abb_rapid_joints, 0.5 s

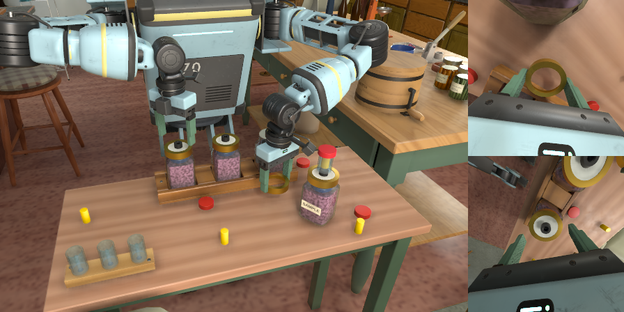R joints 126 36 -102 130 -85 80 140, 351 -121 174, 0 0 -100, 73 68 1, 85. L joints 114 30 -112 106 85 -69 101, 453 120 51, 1 -1 -100, 40 -92 1, 72. Torso joints 439. Base. Camera 1166 -198 627, -81 23 -54, 27 96 0
T_ROB_R: MoveAbsJ [125.6,36.5,-101.5,130.4,-85.0,80.3,139.7], vmax, fine, tool0;
T_ROB_R: g_MoveTo 85.5;
T_ROB_L: MoveAbsJ [114.2,29.9,-111.7,106.0,84.5,-68.9,100.6], vmax, fine, tool0;
T_ROB_L: g_MoveTo 72.2;
Set_torso [438.7];
Set_base [0.0,0.0,0.0];

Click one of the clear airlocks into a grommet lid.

T_ROB_R: MoveAbsJ [123.1,42.5,-101.6,121.6,-85.8,82.1,82.6], vmax, fine, tool0;
T_ROB_R: g_MoveTo 45.4;
T_ROB_L: MoveAbsJ [121.4,32.4,-106.3,110.7,92.8,-76.3,107.2], vmax, fine, tool0;
T_ROB_L: g_MoveTo 61.0;
Set_torso [441.2];
